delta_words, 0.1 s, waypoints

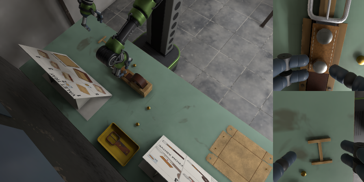R -297 776 754, 1 100 2, 69 -2 73, 69, tips 0 -43 145, 12 42 146, -12 42 146. L -124 858 478, -2 100 -3, 65 3 76, 27, tips 0 23 129, 12 -21 131, -12 -21 131. Base. Camera 903, -6 92 38, 100 6 0

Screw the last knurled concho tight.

R right 0 open 1t500500500i500501500m500500500 L right 1 up 1 away 1 tipaway 1 ccw 40 close 1t500500500i500499500m500499500 B500500500
